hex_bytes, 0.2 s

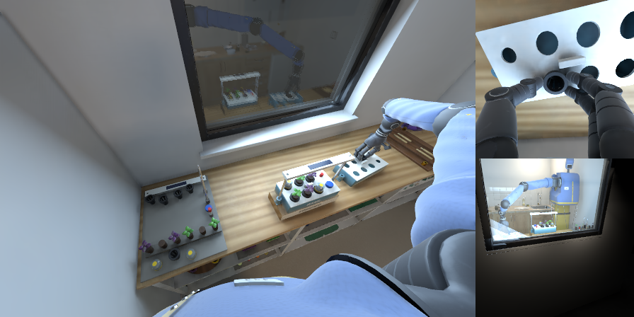R 814 788 739, 0 100 0, -98 0 -20, 40, tips 0 -33 177, 15 30 178, -15 30 178. Base. Camera 885, 0 74 68, 100 1 0

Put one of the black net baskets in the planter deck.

800800800800800800B5E8007D0804800829801800830801800800800
